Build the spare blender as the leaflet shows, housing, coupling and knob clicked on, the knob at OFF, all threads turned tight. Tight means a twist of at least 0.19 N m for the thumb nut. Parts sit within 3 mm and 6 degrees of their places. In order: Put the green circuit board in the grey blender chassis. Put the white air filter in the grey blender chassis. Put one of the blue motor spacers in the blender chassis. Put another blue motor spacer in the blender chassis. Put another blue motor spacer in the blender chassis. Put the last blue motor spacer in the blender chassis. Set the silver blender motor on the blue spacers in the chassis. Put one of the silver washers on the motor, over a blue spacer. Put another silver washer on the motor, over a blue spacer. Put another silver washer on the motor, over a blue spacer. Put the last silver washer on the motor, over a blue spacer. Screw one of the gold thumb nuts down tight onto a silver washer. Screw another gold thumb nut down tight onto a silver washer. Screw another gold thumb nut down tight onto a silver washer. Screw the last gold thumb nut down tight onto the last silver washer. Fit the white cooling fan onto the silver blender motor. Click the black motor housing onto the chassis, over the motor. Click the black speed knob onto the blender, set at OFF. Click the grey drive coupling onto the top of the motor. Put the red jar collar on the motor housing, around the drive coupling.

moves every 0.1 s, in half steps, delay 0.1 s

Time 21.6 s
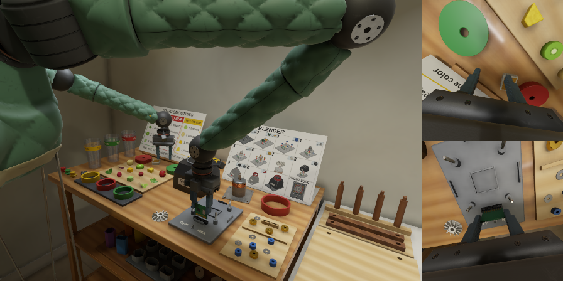C517 R495617432500600500583500444049e561475370 L440623563500600500400500504054e326518534

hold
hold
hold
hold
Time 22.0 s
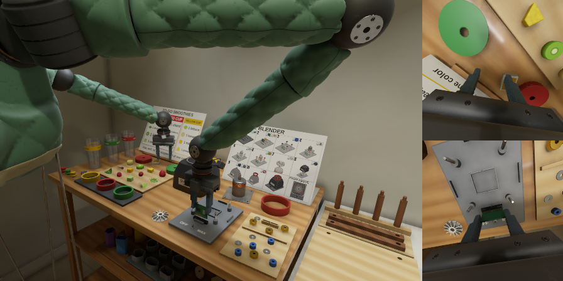C517 R495618432500600500583500444049e561475370 L440624563500600500400500504054e326518534

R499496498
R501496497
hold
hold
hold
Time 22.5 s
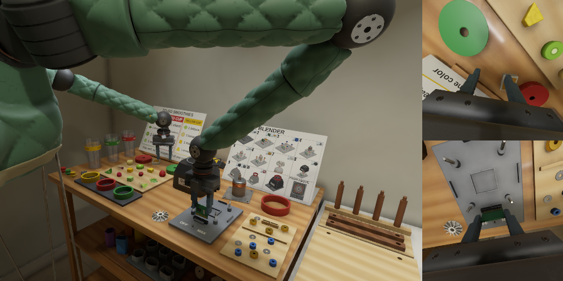C517 R495617432500600500583500444049e561475370 L440624563500600500400500504054e326518534

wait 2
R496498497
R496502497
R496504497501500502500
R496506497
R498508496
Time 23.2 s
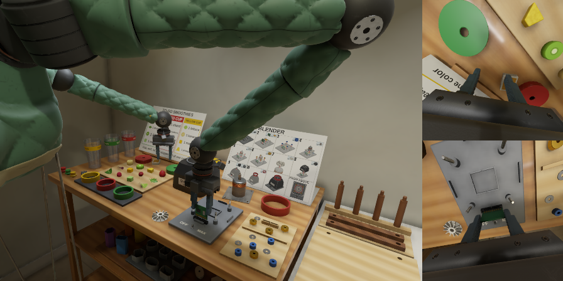C517 R495619432499600500583501444049e561475370 L440624563500600500400500504054e326518534

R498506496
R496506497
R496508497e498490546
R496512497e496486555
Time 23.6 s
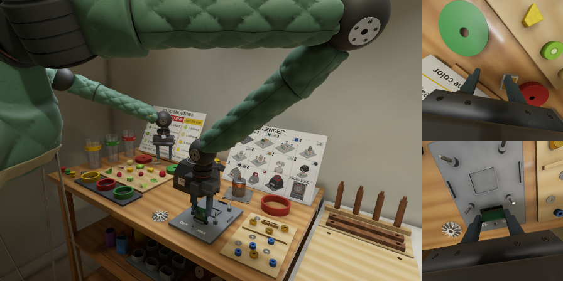C517 R495620432500600500583500444049e561476372 L440623563500600500400500504054e326518534

R499496498501500502500e500498504
Re500510487
hold
hold
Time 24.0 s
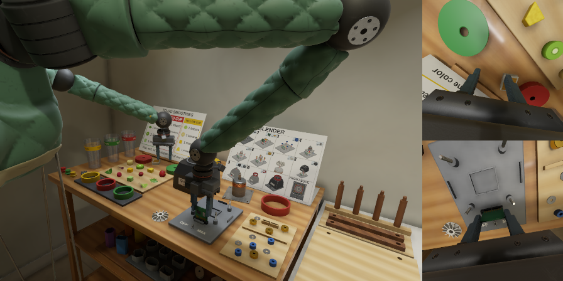C517 R495620432499600500583501444049e561476372 L440624563500600500400500504054e326518534

hold
hold
R496498497
R496500497
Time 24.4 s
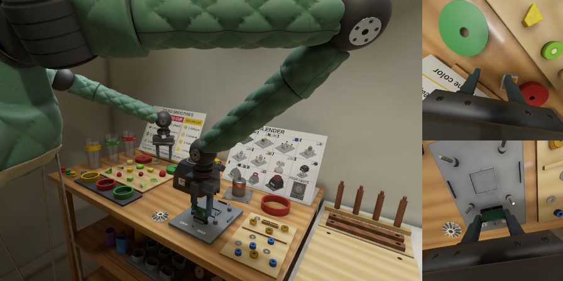C517 R495620432499600501583501444049e561476372 L440624563500600500400500504054e326518534

R498502496
R498502496
hold
hold
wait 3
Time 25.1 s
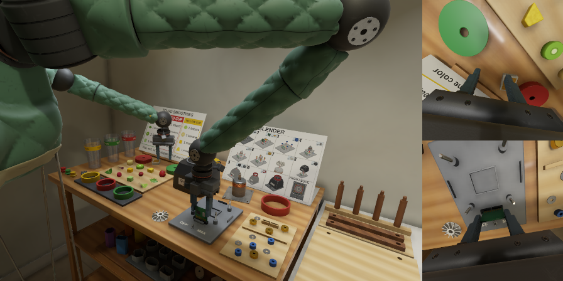C517 R495620432500600500583500444049e561476372 L440624563500600500400500504054e326518534

hold
R497502495
R496502497
R497502499
R499502498
hold
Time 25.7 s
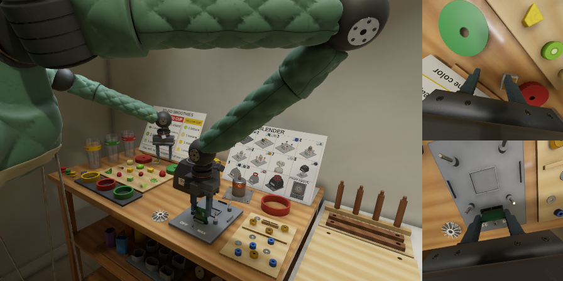C517 R495620432500600500583500444049e561476373 L440624563500600500400500504054e326518534

R502502499
hold
R502502495
hold
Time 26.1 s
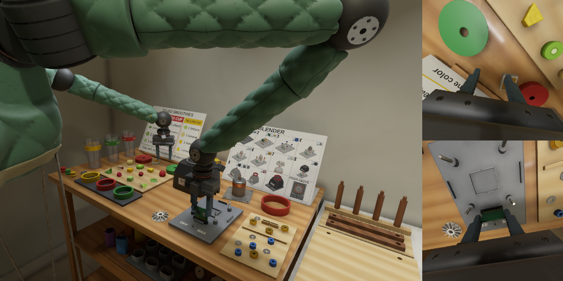C517 R495620432500600500583500444049e561475373 L440623563500600500400500504054e326518534

R499502494
R496502493
R496502491
R494502492
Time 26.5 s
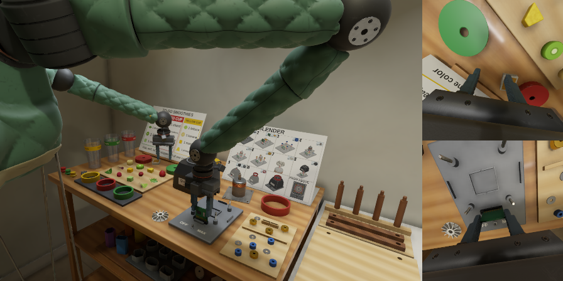C517 R495620432500600501583501444049e561476372 L440624563500600500400500504054e326518534

R492502493
R493502495
R492500497
R490502498
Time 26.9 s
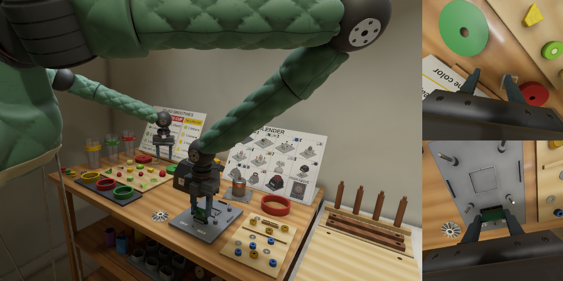C517 R495620432501600501583500444049e561476372 L440624563500600500400500504054e326518534

R493502499
R494502501
R496500502
R496502502
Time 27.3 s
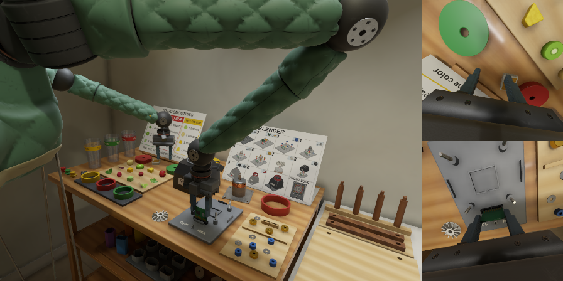C517 R494620432501600500583499444049e561476374 L440623563500600500400500504054e326518534

hold
R498498496
R498500496
R498502496
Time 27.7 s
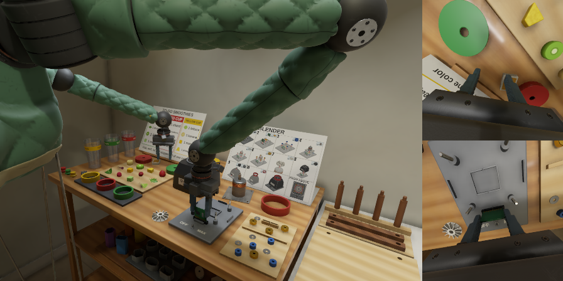C517 R494621432499600500583501444049e561476374 L440624563500600500400500504054e326518534

R497502499
R497504499
R498504496
R498504496
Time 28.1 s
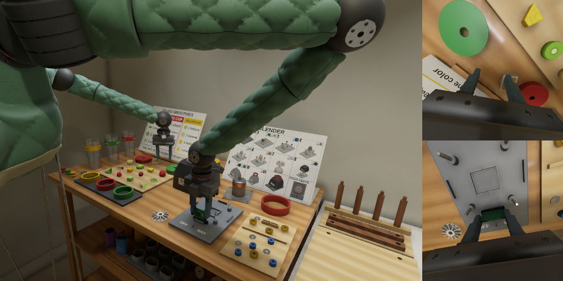C517 R494622432499600501583501444049e561476375 L440623563500600500400500504054e326518534

R498504496
hold
R499506498
R499504498
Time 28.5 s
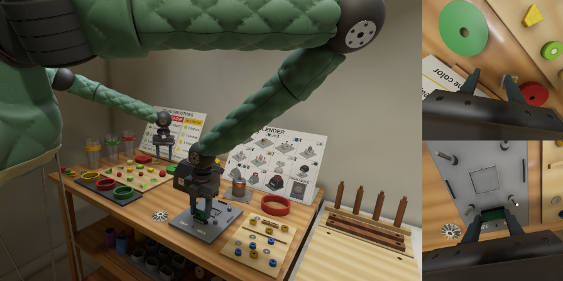C517 R494623432499600501583501444049e561477375 L440623563500600500400500504054e326518534

R499504498500500500500
R499502498
hold
R497496499
hold
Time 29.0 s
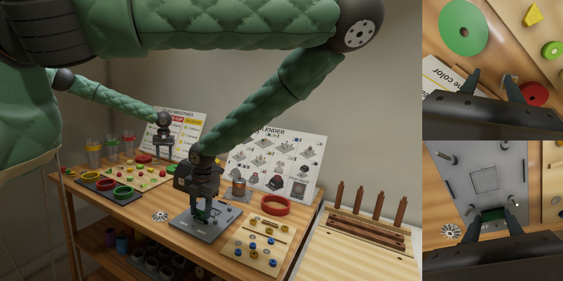C517 R494623432499600501583501444049e561476376 L440624563500600500400500504054e326518534

hold
hold
hold
R497496499500500500510
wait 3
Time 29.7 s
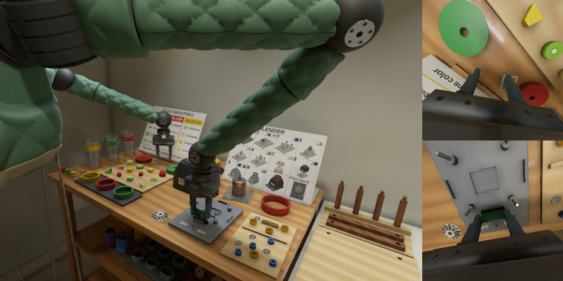C517 R494622433499600500583501444050e561476376 L440623563500600500400500504054e326518534

R498496496 L496496497500498500500
R498486496 L495490498500492500500
R498472496 L494486501500482500510
R500460496e500500455 L490490503500472500500
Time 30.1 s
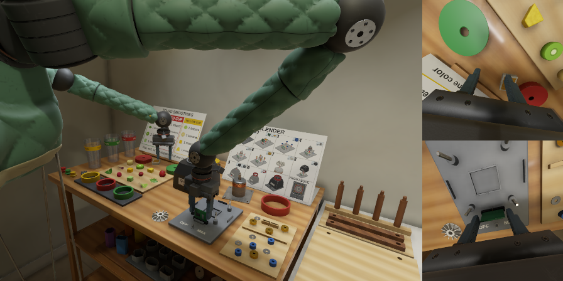C517 R494622433499600500583501444059e561476375 L440623563500600500400500501054e326517535

R504454494 L488494504500464500500
R506452490 L487496504500462500500
R511462486e497490457 L488496504500464500500
R519480479e496476487 L487500504500466500500
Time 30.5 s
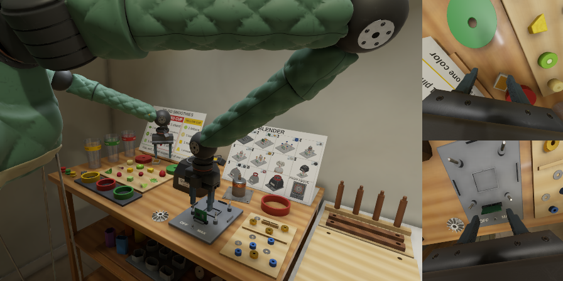C517 R495613432499600501583501444059e561478359 L438622564500600500403500478064e324517535

R526494476e498452514 L489500505500468500500
R528498475e497442530 L488500508500468500500
R527498473e495442536 L489498505502468499500
R528498471e495448527 L488496504502466499500
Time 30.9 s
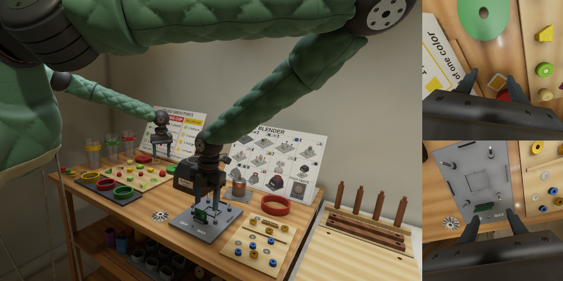C517 R500611428499600501583501444059e560469358 L436622565500600499411499455064e322518535

R545502455e492442520 L484496504500446500500
R566506436499500498474e487432520 L478496509500424500500
R576510429e487434522 L477498512500416500500
R578512428e487448520 L477500512499420498500
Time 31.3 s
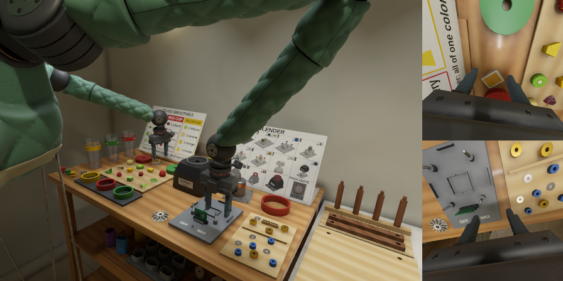C517 R510612419499600501583501444059e558454362 L433622567500600500435500424064e319519535

R580512427e489458519 L477500512500426500500
R579512430e492466520 L480500510500438500500
R577510430499500498500e494476519 L486498507500450500500
R574510432e495484518 L488500504500462500500
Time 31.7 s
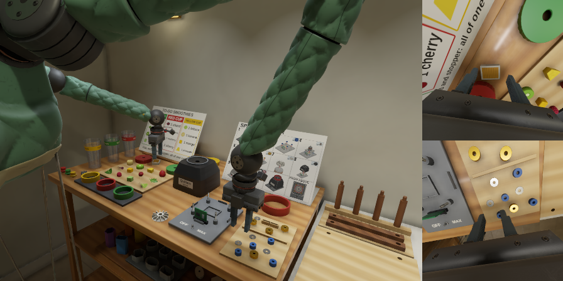C517 R527616404499600500583501444033e555444364 L429623570500600500482500402064e316520535

R565508438e496490520 L492500502502474499500
R554508446e499498521 L494504501502484499500
R540510460e503506523
R528514471e506516521
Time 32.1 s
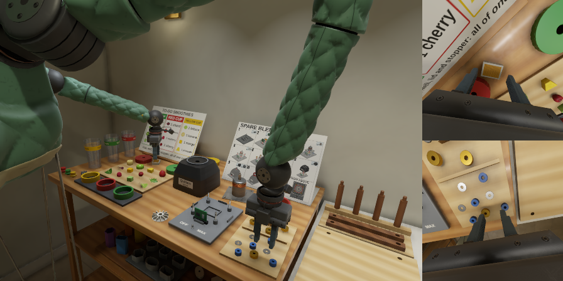C517 R541618392499600500583501444033e554440364 L428624570500600500504500400064e314521534

R513516482e509522518
R503512492e508520516
R498506496e506516517
Re504510521 L496498497
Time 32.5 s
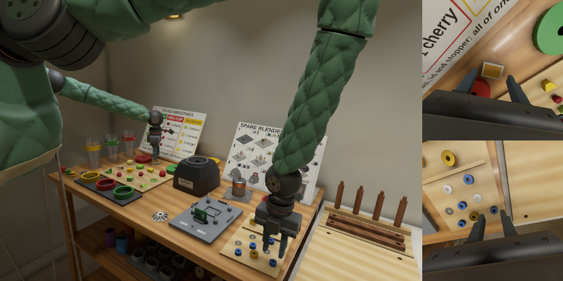C517 R546622389500600500583500444033e555443363 L428624571500600500504500400064e314521534

Re503504523
Re503504523
Re503504523
Re503504523
Re503504523
R496496496e504504521
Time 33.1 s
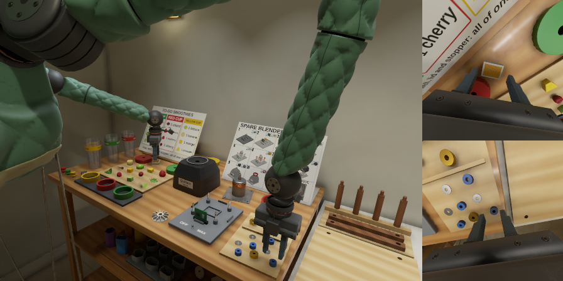C517 R546622388500600500583500444033e555444363 L428624571500600500504500400064e314521534

Re504504521
Re503504523
hold
hold
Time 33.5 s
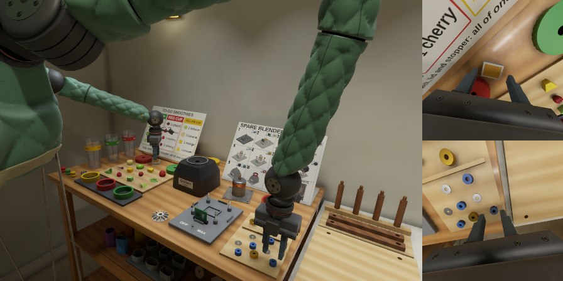C517 R546623388500600500583500444033e555444363 L428624571500600500504500400064e314521534

hold
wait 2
L497506499
L496514500
L495524498
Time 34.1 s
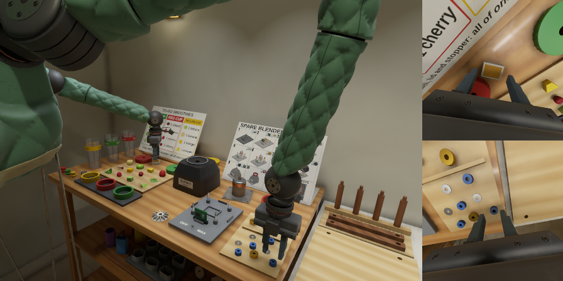C517 R546622388500600500583500444033e555444363 L427625571500600500504500400064e314522534

L496526497500502500500
L496522497
L497510499
L497502499
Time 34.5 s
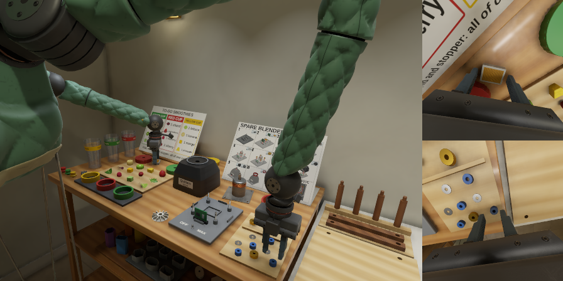C517 R546622388500600500583500444033e555444363 L427630571500600500503500400064e315525533

L499498498
L499498498500500500482
hold
hold
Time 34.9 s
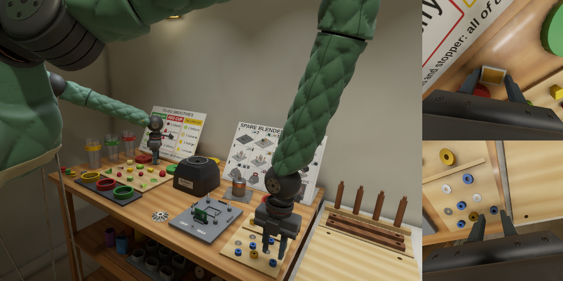C517 R546622388500600500583500444033e555444363 L427631571500600500503500400049e316525533

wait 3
L497480499
L496462497
L500432496
L503410487500498500500
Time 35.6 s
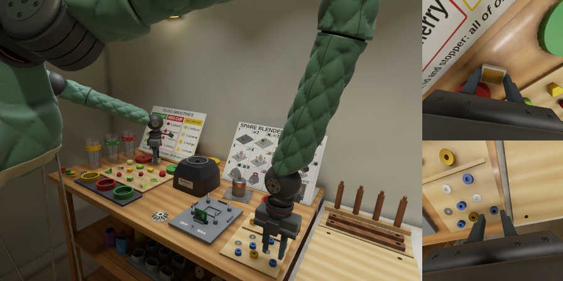C517 R546622388500600500583500444033e555444363 L427627571500600500503500400049e315523534

L511394477500494500500
L519394462500492500500
L532408444498488501500
L540426429498484501500
